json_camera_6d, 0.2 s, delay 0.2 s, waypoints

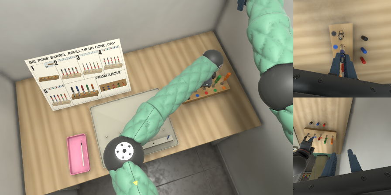R 384 -367 851, 19 58 79, 78 -58 24, 30. L 255 -67 1037, 0 37 93, 0 -93 37, 11. Base. Camera 1068, 0 -37 -93
{"right": {"position": [0.384, -0.367, 0.851], "rotation": [-0.596, -0.575, 0.561, 0.780, -0.579, 0.235], "gripper": 0.030}, "left": {"position": [0.255, -0.067, 1.037], "rotation": [-1.000, -0.005, 0.001, 0.005, -0.929, 0.371], "gripper": 0.011}, "base": [0.000, 0.000, 0.000]}

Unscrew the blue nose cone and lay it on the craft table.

{"right": {"position": [0.384, -0.367, 0.850], "rotation": [-0.596, -0.575, 0.561, 0.780, -0.580, 0.235], "gripper": 0.030}, "left": {"position": [0.255, -0.075, 1.018], "rotation": [-0.999, 0.046, -0.020, -0.050, -0.927, 0.371], "gripper": 0.000}, "base": [0.000, -0.001, -0.001]}
